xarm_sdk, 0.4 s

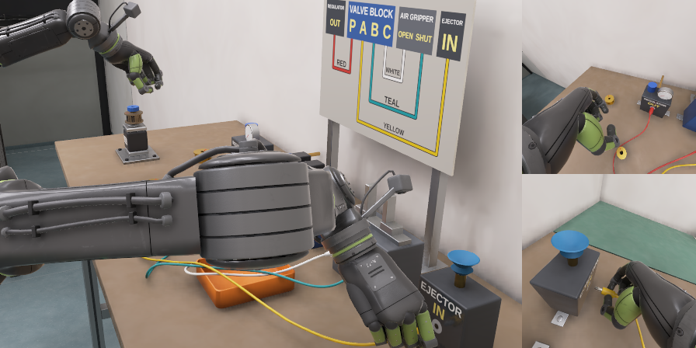R 526 -426 45, 33 -11 -94, -28 -96 1, 2, tips 18 34 106, 19 58 108, 7 45 62, -11 44 56, -22 42 50. L 567 355 231, 26 -34 -90, -80 -60 0, 13, tips 17 -27 106, 17 -67 107, 7 -44 74, -10 -40 66, -21 -39 60. Base. Camera 8 -782 508, 56 74 -36, 80 -60 0
right.set_servo_cartesian([526.0, -425.5, 44.6, 179.4, -20.4, -16.3])
right.set_gripper_position(20)
right.move_thumb(17.9, 34.2, 105.9)
right.move_index(18.5, 57.7, 107.9)
right.move_middle(6.8, 45.3, 62.2)
right.move_ring(-10.6, 43.5, 55.6)
right.move_little(-22.2, 41.7, 50.3)
left.set_servo_cartesian([566.9, 355.4, 230.6, 179.9, -25.3, -53.1])
left.set_gripper_position(116)
left.move_thumb(17.5, -27.0, 106.5)
left.move_index(17.3, -66.6, 107.3)
left.move_middle(6.5, -43.6, 74.3)
left.move_ring(-9.9, -40.3, 66.2)
left.move_little(-21.0, -38.8, 59.8)
base.move(0.0, 0.0, 0.0)

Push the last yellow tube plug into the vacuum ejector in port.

right.set_servo_cartesian([544.3, -429.6, 45.4, 179.4, -20.6, -16.2])
right.set_gripper_position(0)
right.move_thumb(18.5, 40.4, 103.1)
right.move_index(19.4, 52.0, 104.6)
right.move_middle(6.8, 45.3, 62.1)
right.move_ring(-10.8, 43.7, 55.5)
right.move_little(-21.9, 41.7, 50.2)
left.set_servo_cartesian([566.3, 355.3, 231.0, 179.9, -25.4, -53.1])
left.set_gripper_position(117)
left.move_thumb(16.7, -27.1, 106.5)
left.move_index(17.2, -67.3, 108.0)
left.move_middle(5.7, -43.6, 74.2)
left.move_ring(-9.9, -40.4, 65.7)
left.move_little(-21.1, -39.2, 59.4)
base.move(0.1, 0.0, 0.0)
